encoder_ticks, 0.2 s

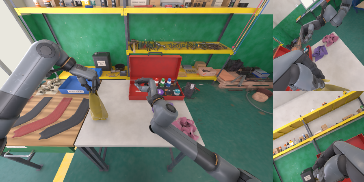R joints 14 33 -42 124 -34 -41 127, 556 -2 1131, 56 78 -27, 82 -46 35, 0, tips 17 43 122, 24 55 125, 6 50 124, -13 41 61. L joints 35 58 -6 113 99 -95 -32, 515 220 1123, 0 1 -100, -17 98 1, 0, tips 16 -39 125, 24 -52 125, 6 -50 125, -14 -43 56. Torso joints 700. Base. Head 0 42. Camera 134 0 1461, 74 0 -67, 0 -100 0
2207,2428,1566,3455,1666,1583,3496,0,17,43,122,24,55,125,6,50,124,-13,41,61,2447,2711,1975,3331,3175,964,1687,0,16,-39,125,24,-52,125,6,-50,125,-14,-43,56,700,0,0,2048,2049,2527

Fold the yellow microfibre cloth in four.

2185,2440,1538,3477,1756,1454,3450,0,19,45,122,24,52,124,6,49,124,-14,42,60,2447,2711,1975,3331,3175,963,1687,0,23,-80,103,22,-29,114,6,-33,114,-13,-42,56,700,0,0,2048,2048,2526
